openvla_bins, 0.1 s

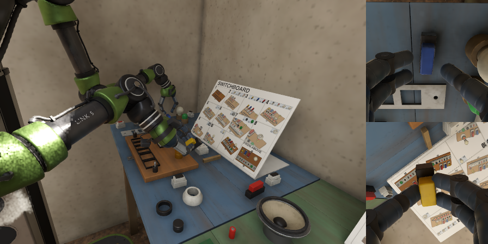R 19 62 578, 60 33 73, -28 -77 58, 10, tips 0 -13 145, 12 13 147, -12 14 146. L -87 -67 1106, -3 93 36, 93 -11 36, 29, tips 0 23 145, 12 -23 146, -12 -23 147. Base. Camera 1226, 3 -93 -36

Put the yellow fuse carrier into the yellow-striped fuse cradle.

126 127 132 148 132 140 0 128 128 128 128 128 128 128 128 128 128 128 128 128 128 128 59 128 128 128 128 128 128 128 128 128 128 128 128
